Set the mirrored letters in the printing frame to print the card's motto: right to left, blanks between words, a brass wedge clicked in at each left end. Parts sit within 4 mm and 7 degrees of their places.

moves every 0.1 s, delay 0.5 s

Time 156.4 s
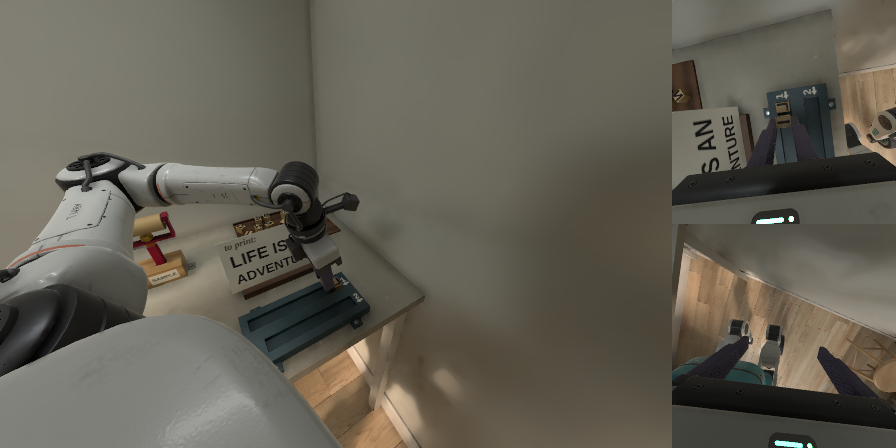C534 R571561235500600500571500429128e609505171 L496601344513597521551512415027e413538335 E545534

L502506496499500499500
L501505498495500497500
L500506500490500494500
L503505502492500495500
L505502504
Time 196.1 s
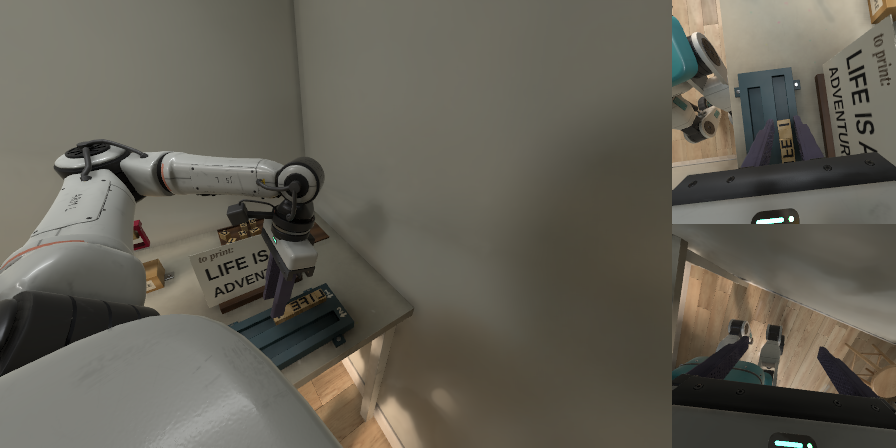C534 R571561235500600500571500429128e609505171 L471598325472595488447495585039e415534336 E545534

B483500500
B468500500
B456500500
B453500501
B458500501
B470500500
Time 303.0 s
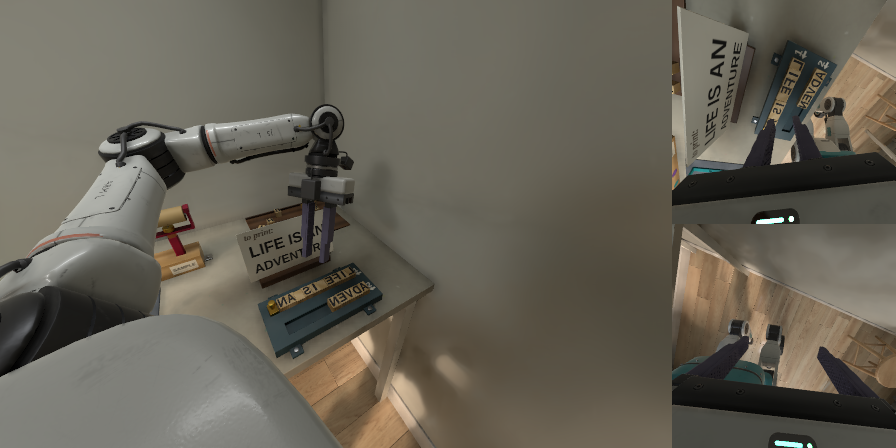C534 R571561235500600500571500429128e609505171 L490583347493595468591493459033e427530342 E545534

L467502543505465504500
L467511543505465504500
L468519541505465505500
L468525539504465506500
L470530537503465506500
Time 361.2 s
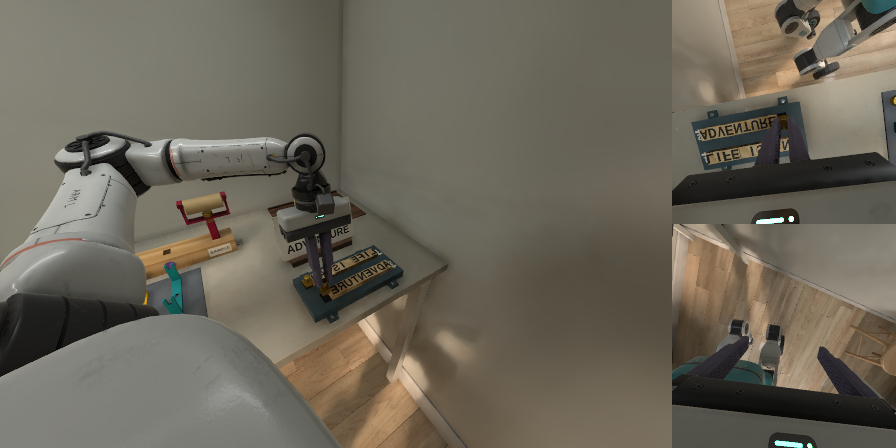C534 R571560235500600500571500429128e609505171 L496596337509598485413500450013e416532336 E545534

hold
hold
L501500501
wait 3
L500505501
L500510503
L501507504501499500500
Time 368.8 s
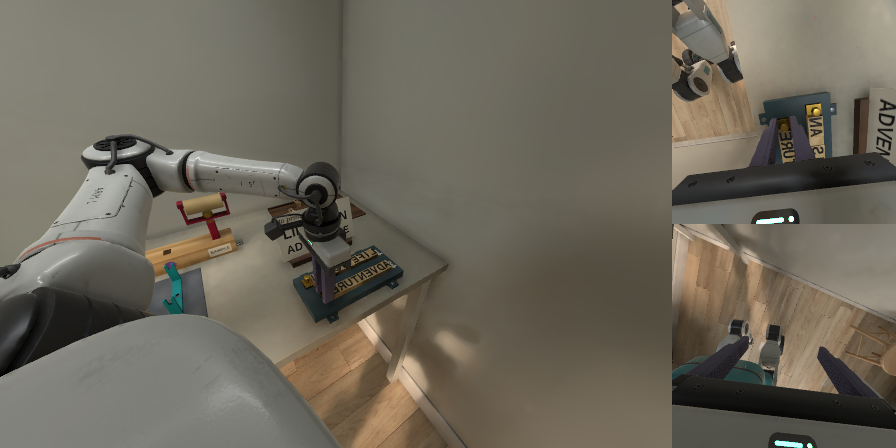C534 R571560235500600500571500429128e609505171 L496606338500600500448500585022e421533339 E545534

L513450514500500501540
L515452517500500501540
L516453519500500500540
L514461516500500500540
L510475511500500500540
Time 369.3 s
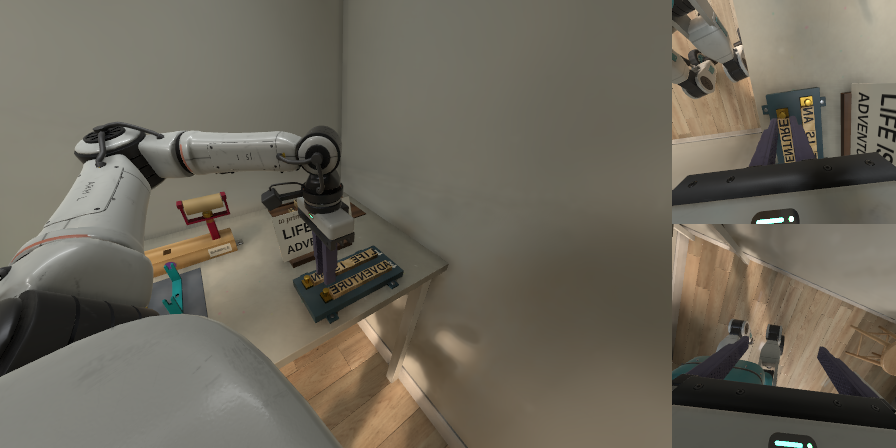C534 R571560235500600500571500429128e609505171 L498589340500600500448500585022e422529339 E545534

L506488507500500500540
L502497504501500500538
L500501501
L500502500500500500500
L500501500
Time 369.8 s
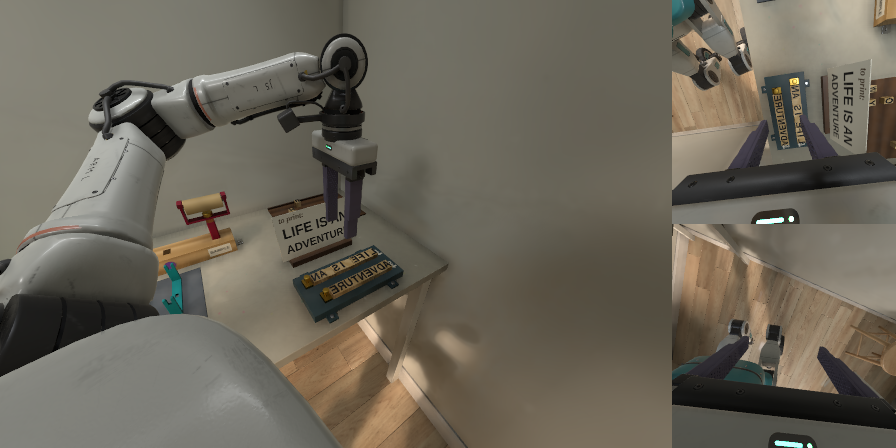C534 R571560235500600500571500429128e609505171 L505565348500600500448500585062e433517340 E545534

hold
hold
hold
hold
hold
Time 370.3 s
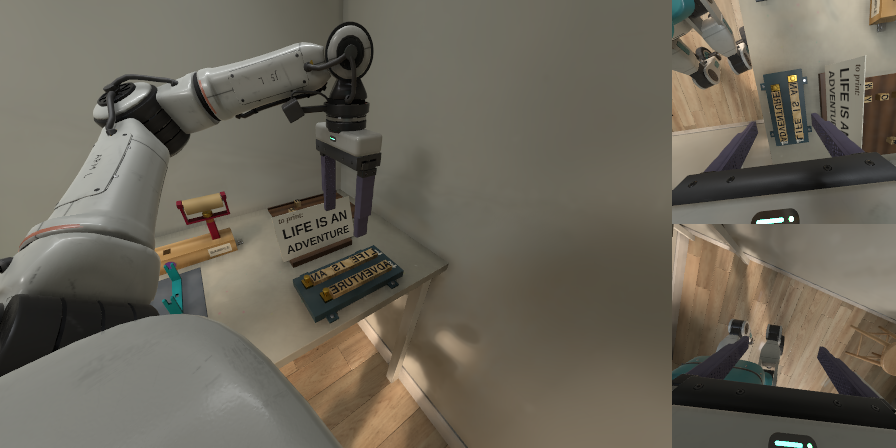C534 R571560235500600500571500429128e609505171 L507563350500600500448500585100e435516341 E545534

hold
hold
hold
hold
hold
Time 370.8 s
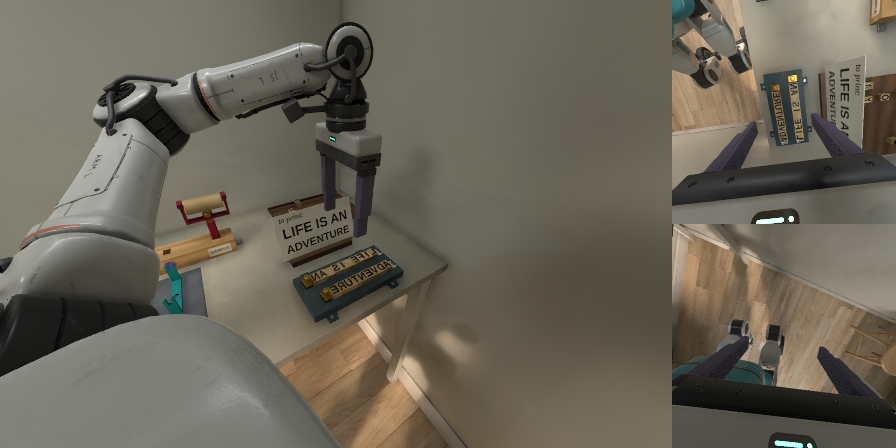C534 R571560235500600500571500429128e609505171 L506563350500600500448500585100e435516341 E545534

hold
hold
hold
hold
hold
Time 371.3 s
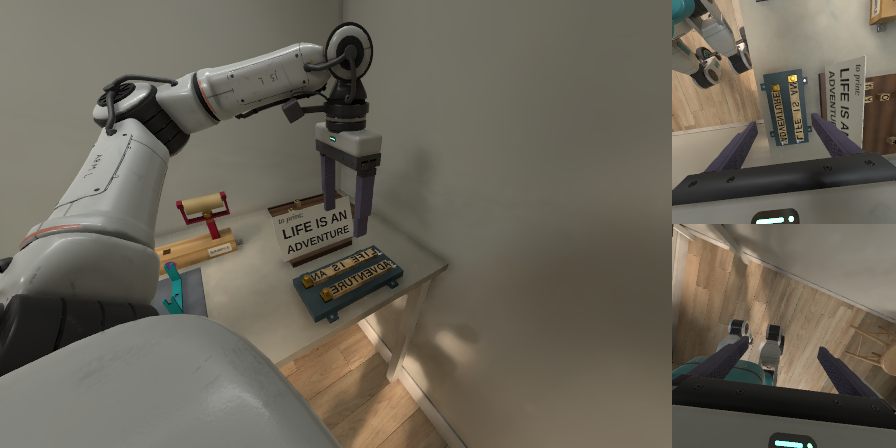C534 R571560235500600500571500429128e609505171 L506563350500600500448500585100e435516341 E545534

done
